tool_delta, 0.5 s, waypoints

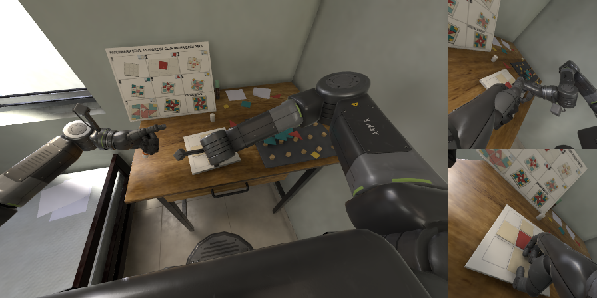R -35 482 330, 6 100 1, -17 0 98, 12, tips 17 28 107, 17 66 107, 6 43 74, -10 40 66, -21 39 60. L -195 364 275, 80 16 -57, -54 -20 -81, 0, tips 54 -100 78, 23 -47 56, 6 -37 55, -11 -35 50, -28 -39 63. Base. Head -10 52. Camera 1473, 0 79 61, 100 0 0

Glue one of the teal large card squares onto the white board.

R474535467500501507508t500492500i499508500m500500500l500500500 L500500500500500500500t500500500i500498499m500496500r500499498l500499498 B500500500 E500499
